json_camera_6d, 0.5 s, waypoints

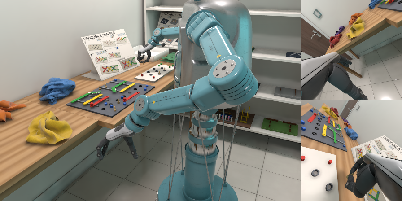R -54 -255 1774, -10 92 37, -92 5 -38, 0, tips 17 36 106, 20 53 108, 7 44 67. L -111 190 900, 0 91 41, 100 3 -6, 96, tips 15 12 123, 21 -106 124, 4 -106 125. Base. Camera 569, 0 -91 -41
{"right": {"position": [-0.054, -0.255, 1.774], "rotation": [0.375, 0.381, -0.846, -0.922, 0.055, -0.384], "gripper": 0.000, "thumb": [0.017, 0.036, 0.106], "index": [0.020, 0.053, 0.108], "middle": [0.007, 0.044, 0.067]}, "left": {"position": [-0.111, 0.190, 0.900], "rotation": [0.068, -0.410, 0.910, 0.998, 0.026, -0.063], "gripper": 0.096, "thumb": [0.015, 0.012, 0.123], "index": [0.021, -0.106, 0.124], "middle": [0.004, -0.106, 0.125]}, "base": [0.000, 0.000, 0.000]}

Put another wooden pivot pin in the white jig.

{"right": {"position": [0.049, -0.269, 1.841], "rotation": [0.335, 0.385, -0.860, -0.937, 0.044, -0.345], "gripper": 0.000, "thumb": [0.018, 0.038, 0.105], "index": [0.020, 0.051, 0.107], "middle": [0.007, 0.044, 0.067]}, "left": {"position": [-0.111, 0.190, 0.899], "rotation": [0.068, -0.409, 0.910, 0.998, 0.025, -0.063], "gripper": 0.096, "thumb": [0.015, 0.012, 0.123], "index": [0.021, -0.106, 0.124], "middle": [0.004, -0.106, 0.125]}, "base": [0.000, 0.000, 0.000]}
